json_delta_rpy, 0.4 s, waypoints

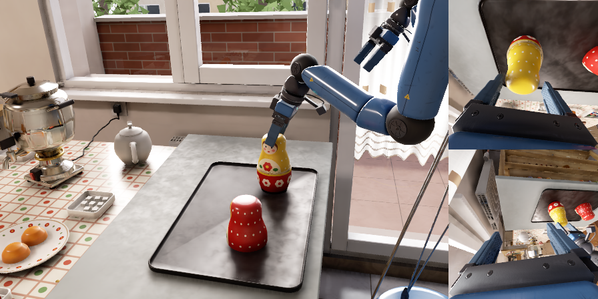R 408 -223 329, 47 39 -79, -64 77 0, 94. L 504 153 185, 36 9 -93, -25 97 -1, 81. Base. Camera -122 1113 676, 59 -69 -42, -77 -63 -5

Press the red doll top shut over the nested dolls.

{"right": {"position": {"x": 0.4, "y": 0.1, "z": 0.1}, "rotation": {"roll": -0.4, "pitch": 0.5, "yaw": -0.4}}, "left": {"position": {"x": -21.2, "y": 65.2, "z": 46.5}, "rotation": {"roll": 0.1, "pitch": 0.1, "yaw": 0.0}, "grip": 1.00}, "base": {"forward": -0.1, "left": 0.2, "turn_left": 0.0}}
